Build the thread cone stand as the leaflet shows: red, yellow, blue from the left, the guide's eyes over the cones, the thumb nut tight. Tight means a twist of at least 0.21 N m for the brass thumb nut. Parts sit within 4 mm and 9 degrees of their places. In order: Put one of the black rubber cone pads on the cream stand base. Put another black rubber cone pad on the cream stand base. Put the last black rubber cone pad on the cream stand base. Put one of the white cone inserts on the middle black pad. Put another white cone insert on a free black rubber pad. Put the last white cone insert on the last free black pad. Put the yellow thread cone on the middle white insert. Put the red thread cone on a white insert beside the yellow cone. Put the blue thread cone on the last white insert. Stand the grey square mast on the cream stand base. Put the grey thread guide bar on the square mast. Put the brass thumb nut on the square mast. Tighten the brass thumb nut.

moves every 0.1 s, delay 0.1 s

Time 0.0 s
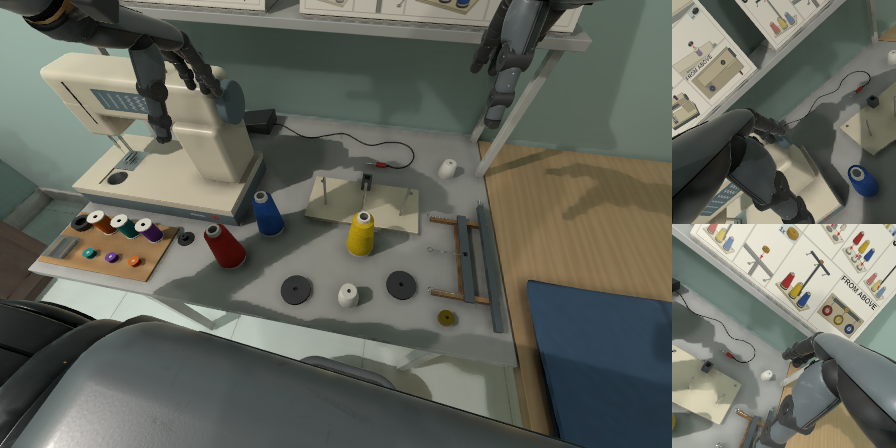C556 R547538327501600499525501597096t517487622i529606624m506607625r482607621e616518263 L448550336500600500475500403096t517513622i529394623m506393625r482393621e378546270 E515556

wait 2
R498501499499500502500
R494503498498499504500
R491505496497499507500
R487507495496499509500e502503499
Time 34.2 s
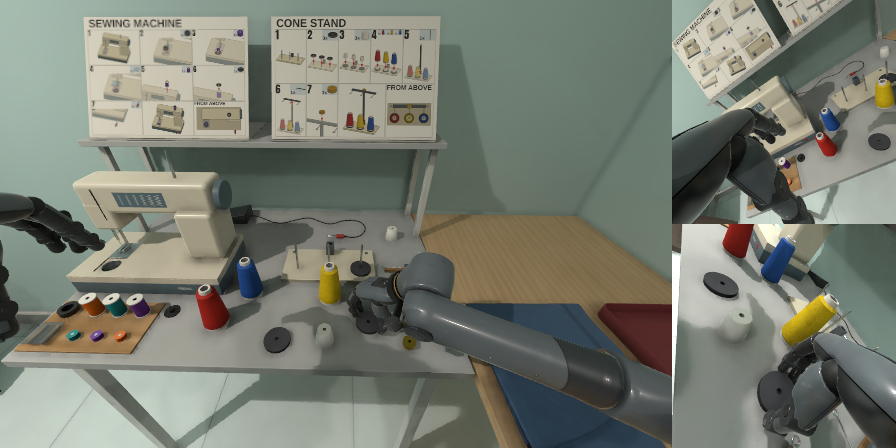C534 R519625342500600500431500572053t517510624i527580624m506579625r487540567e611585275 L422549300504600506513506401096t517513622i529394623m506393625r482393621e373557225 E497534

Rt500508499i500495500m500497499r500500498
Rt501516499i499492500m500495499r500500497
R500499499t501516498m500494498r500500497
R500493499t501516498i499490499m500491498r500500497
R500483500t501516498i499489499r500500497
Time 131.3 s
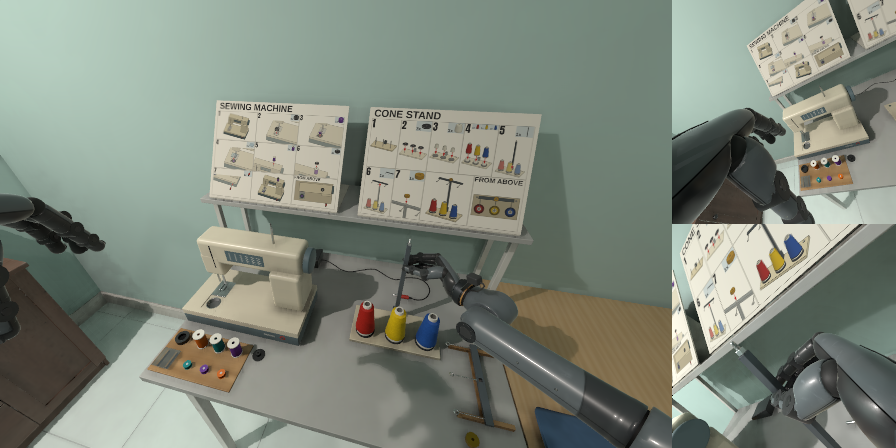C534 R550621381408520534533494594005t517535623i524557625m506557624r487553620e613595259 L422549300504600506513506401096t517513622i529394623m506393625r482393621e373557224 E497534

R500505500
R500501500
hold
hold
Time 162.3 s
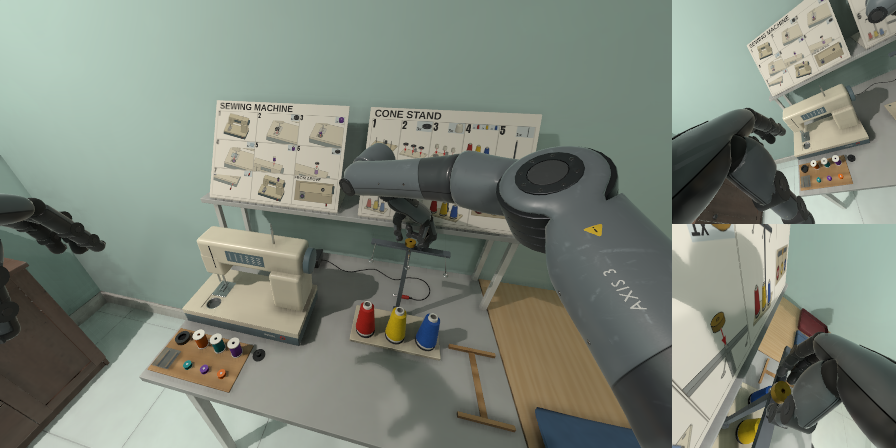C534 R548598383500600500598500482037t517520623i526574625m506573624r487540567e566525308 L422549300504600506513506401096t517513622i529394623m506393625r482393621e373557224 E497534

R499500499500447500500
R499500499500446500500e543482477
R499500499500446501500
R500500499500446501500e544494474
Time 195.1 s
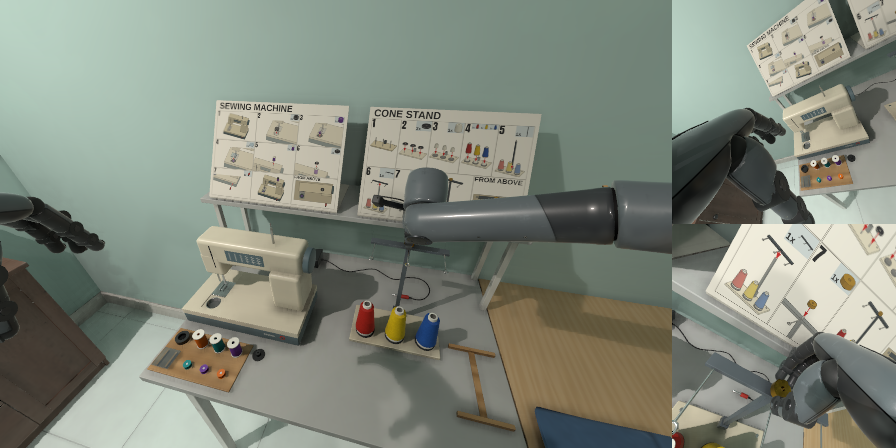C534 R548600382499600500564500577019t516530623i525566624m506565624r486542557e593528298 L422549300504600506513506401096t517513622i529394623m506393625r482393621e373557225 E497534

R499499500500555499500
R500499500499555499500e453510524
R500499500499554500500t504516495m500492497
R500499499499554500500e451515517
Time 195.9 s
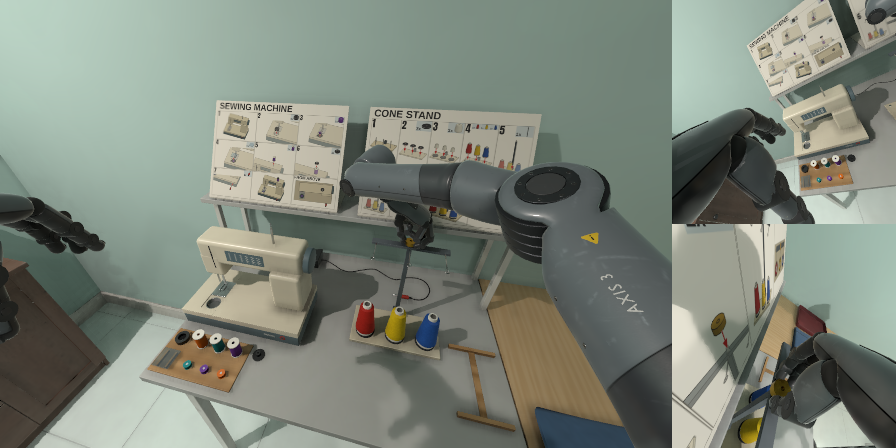C534 R548600383500600500585500448019t518530623i525566624m506565624r486542557e553539312 L422549300504600506513506401096t517513622i529394623m506393625r482393621e373557224 E497534

hold
R501499499
R500499499500500500500
hold
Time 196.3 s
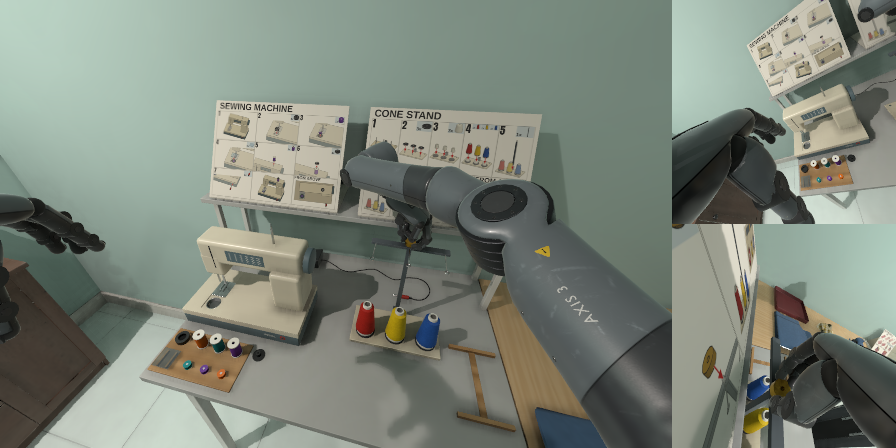C534 R548600383500600500578500437019t518530623i525566624m506565623r486542557e551541312 L422549300504600506513506401096t517513622i529394623m506393625r482393621e372557224 E497534

Rt501516495i499490497
hold
hold
R501499499
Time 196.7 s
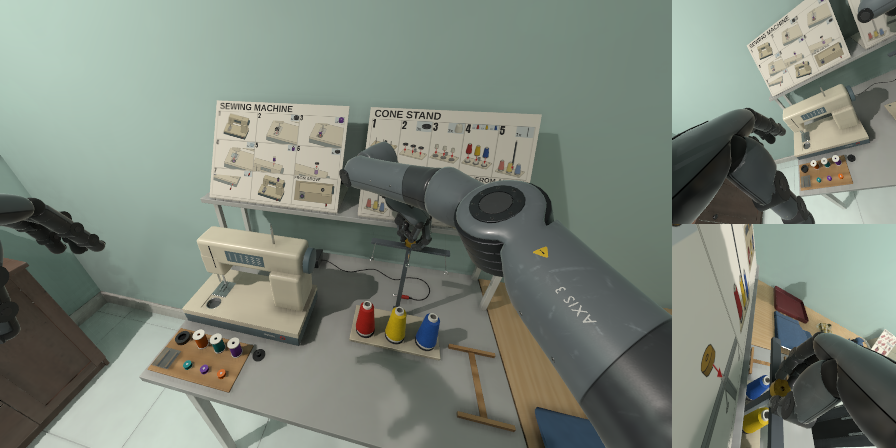C534 R548600383500600500578500437019t517530623i525566624m506565623r486542557e551541312 L422549300504600506513506401096t517513622i529394623m506393625r482393621e373557224 E497534

R501498498
hold
hold
hold
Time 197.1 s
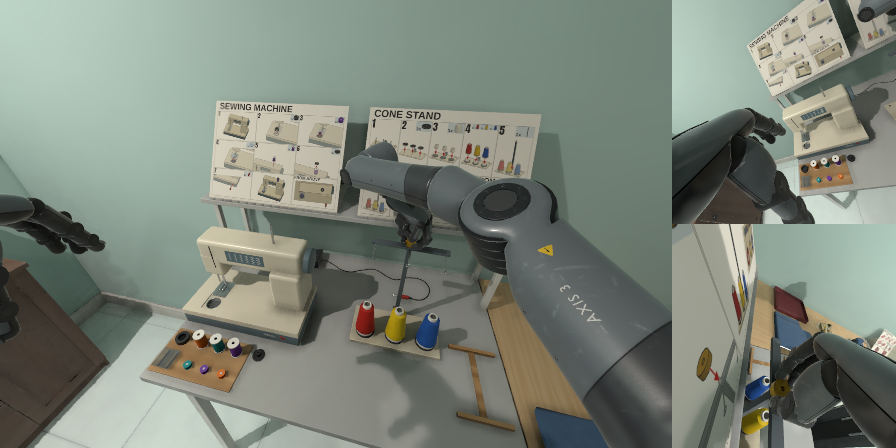C534 R548600382500600500578500437019t517530623i525566624m506565623r486542557e552540312 L422549300504600506513506401096t517513622i529394623m506393625r482393621e373557224 E497534

Rt501509498i500495499m500496499
Rt500501500i500499500m500499500
Rt500499500i500501500m500501500
Rt500499500i500502500m500502500
Rt500499500i500502500m500502500
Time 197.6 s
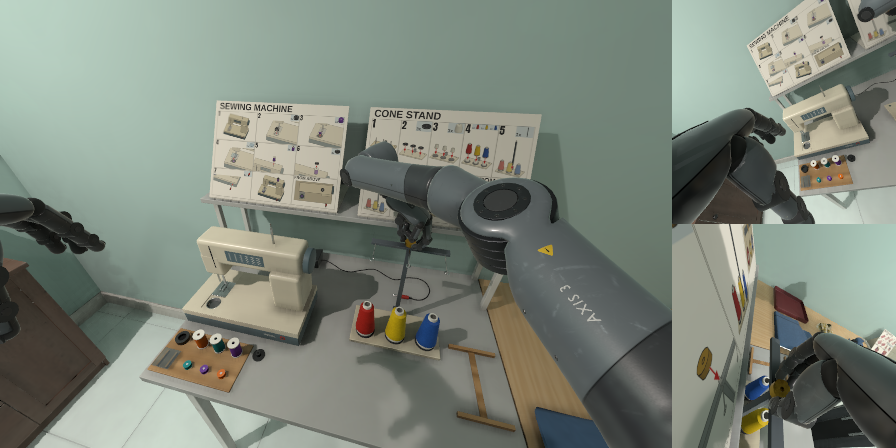C534 R548600382500600500578500437023t517527623i525567625m506566624r486542557e552540312 L422549300504600506513506401096t517513622i529394623m506393625r482393621e373557224 E497534

Rt500498500i500503500m500503500
Rt500494500i500505500m500505500r500499503
Rt500494500m500505500r500499505
Rr500499505
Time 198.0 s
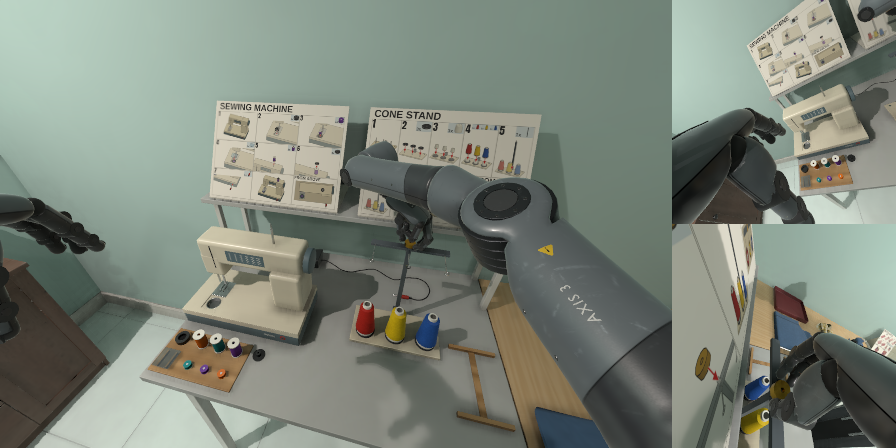C534 R548599382500600500578500437031t517524623i526572625m506571624r487542558e552540312 L422549300504600506513506401096t517513622i529394623m506393625r482393621e373557224 E497534

Rt500498500r500499506
Rm500501500r500499505
R500499500t500499500
R500499500500493500500r500500502e502488499
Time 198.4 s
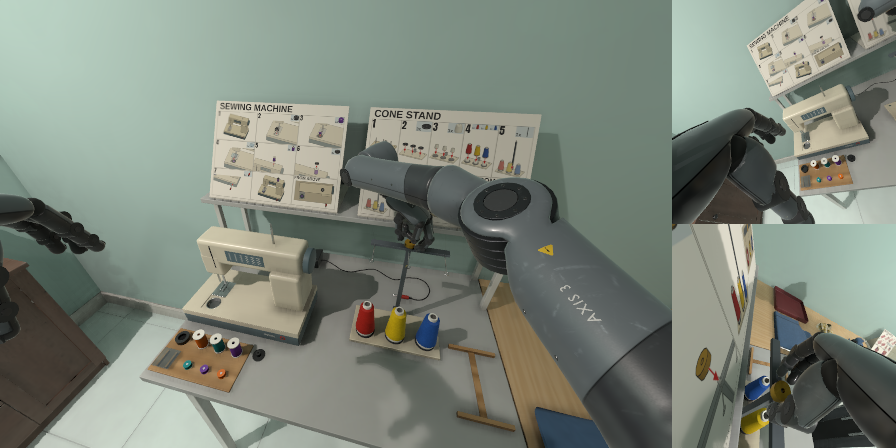C534 R548599382500600500578500437036t517521623i526573625m506573624r487540565e552540312 L422549300504600506513506401096t517513622i529394623m506393625r482393621e373557224 E497534

R499499500500478500500
R500498500500464500500e528462491
R500498499500453500500
R501498499500448500500
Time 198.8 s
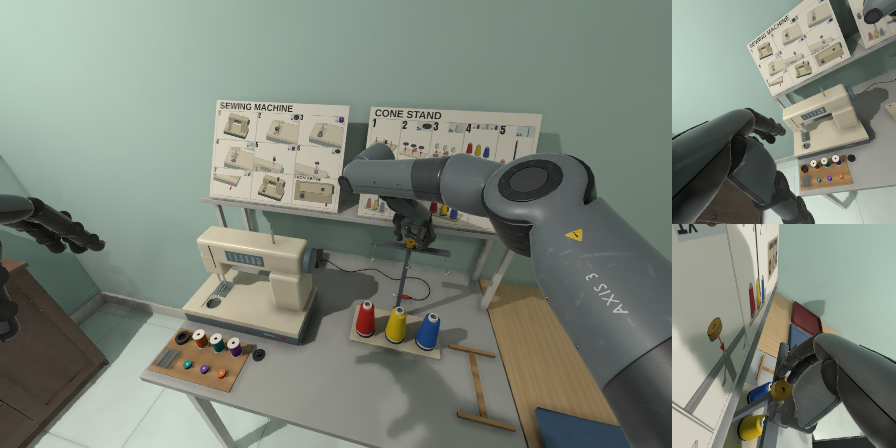C534 R548599383501600500596499471036t517520623i526573625m506573624r487540567e562526308 L422549300504600506513506401096t517513622i529394623m506393625r482393621e373557224 E497534

R500499499500446501500
R499500499500446501500
R500500499500446500500
R500500499500446500500e543492476
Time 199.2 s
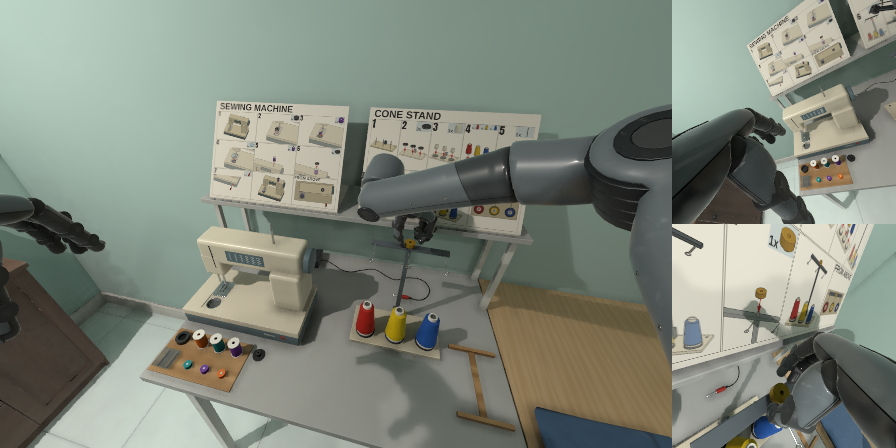C534 R548599382500600500587500548036t517520623i526573625m506573624r487540567e581518300 L422549300504600506513506401096t517513622i529394623m506393625r482393621e373557224 E497534

R500500499500446500500
R500500499500446501500
R501501499500446501500e535505477
R502500500500450501500
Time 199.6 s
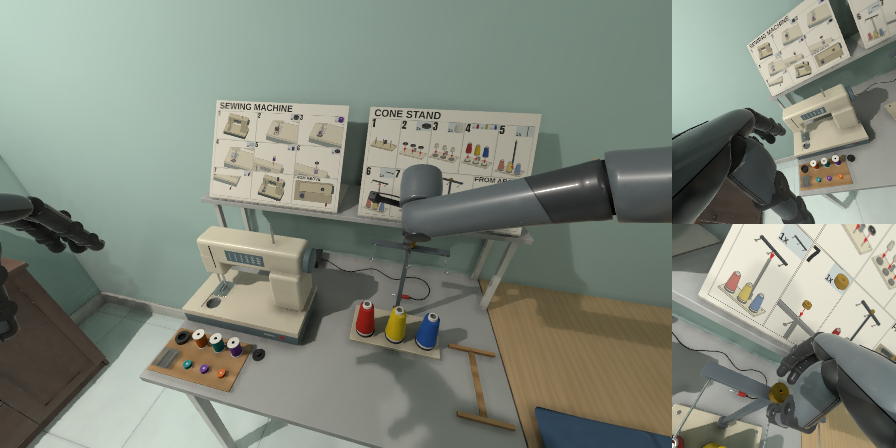C534 R548599381500600499526500597036t517520623i526573625m506573624r487540567e597518290 L422549300504600506513506401096t517513622i529394623m506393625r482393621e373557225 E497534

R502499501500458500500
R501500501500464500500
R500500501499466501500
R501500501499467501500e508516501
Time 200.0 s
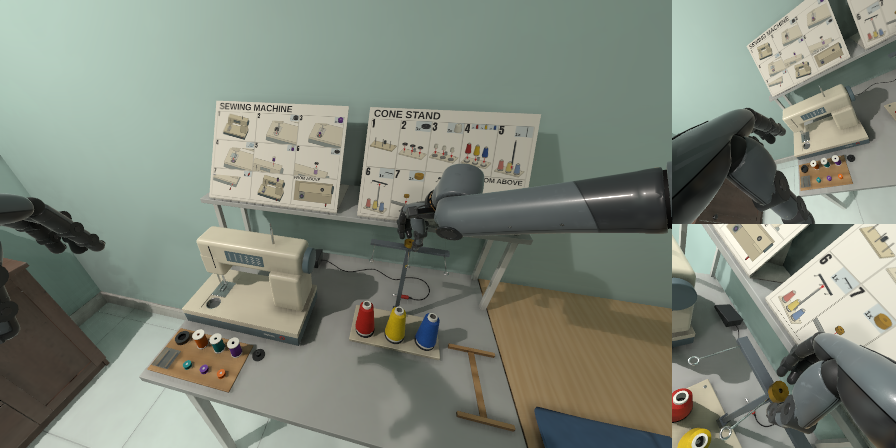C534 R548599381500600499459501591036t517520623i526573625m506573624r487540567e602520287 L422549300504600506513506401096t517513622i529394623m506393625r482393621e373557225 E497534

R501500500500467500500e511528504
R502501499500466500500e509533507
R502500500500462500500e503537512
R501500500500456500500e495544519
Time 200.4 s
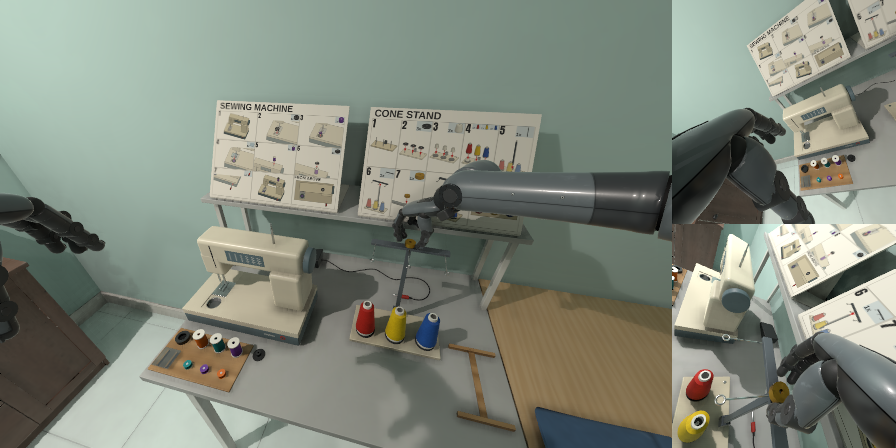C534 R548599381500600500425500566036t517520623i526573625m506573624r487540567e605533289 L422549300504600506513506401096t517513622i529394623m506393625r482393621e373557225 E497534

R500501500499451500500
R500502500499448500500
R499502500499450500500
R500503500499456499500
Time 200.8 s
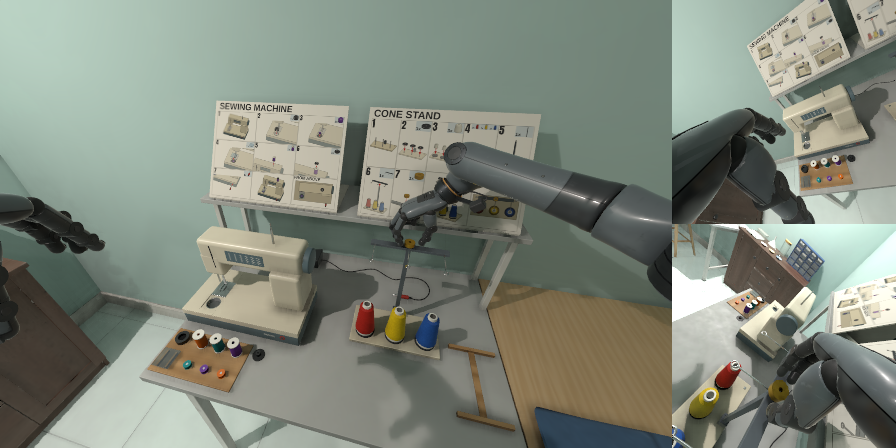C534 R548599382500600501400500500036t517520623i526573625m506573624r487540567e593546302 L422549300504600506513506401096t517513622i529394623m506393625r482393621e372557224 E497534

R499501499499469499500
R499500498499486499500
hold
hold
